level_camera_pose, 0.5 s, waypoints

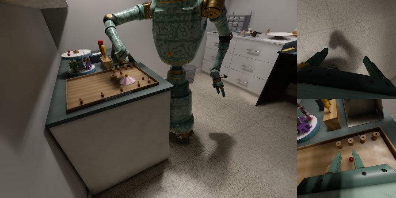R -253 361 1020, -34 66 67, 89 0 45, 34. L 622 691 1061, 33 89 -32, -10 -31 -95, 110. Base. Camera 1233, -4 55 83, 100 6 0
R437590505466566567589500545034 L655673515533589468490469405110 B500500500

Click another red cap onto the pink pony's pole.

R439593505468567567590500544034
